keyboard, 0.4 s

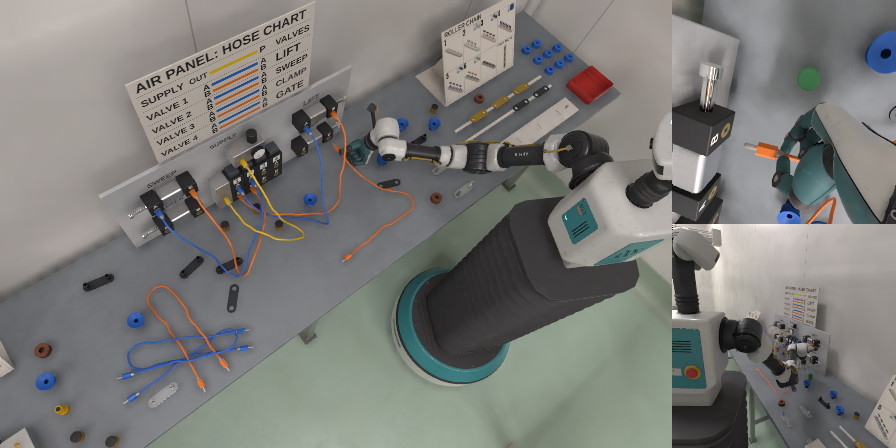R 164 1353 910, -88 45 -17, 39 87 31, 0, tips 17 36 106, 19 53 108, 7 45 62, -10 43 55, -22 42 51. Base. Camera 2301, 10 90 43, 99 -11 0

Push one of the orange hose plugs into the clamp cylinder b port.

> a1 f2 w5 thumb -1 -6 4 index -2 5 4 ring 0 1 -1
